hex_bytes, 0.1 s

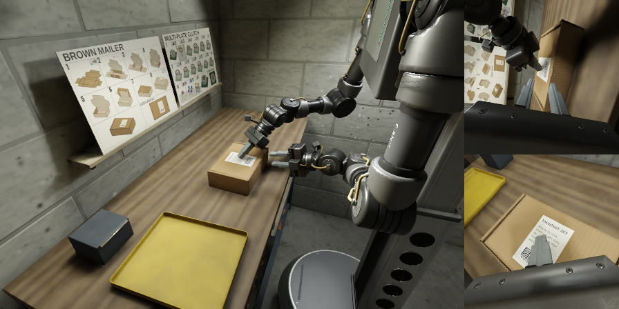R 24 513 835, -65 71 -26, -38 0 93, 0. L 146 483 756, -79 28 55, 23 96 -16, 30. Base. Camera 604, -1 52 85, 100 3 0

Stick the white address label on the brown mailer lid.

8037EF7F9800800800FFF800800800800800800B9F800800800
